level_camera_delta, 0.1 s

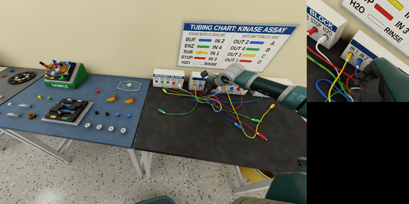R 312 456 516, -7 100 1, 14 0 99, 2, tips 15 34 124, 16 59 126, 6 44 75, -10 40 67, -21 39 60. Base. Head -12 46. Camera 527, 0 72 69, 100 0 0

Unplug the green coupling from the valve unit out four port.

R502509505501492502501t500500500i500500500m500500500r500500500l500500500 B500500500
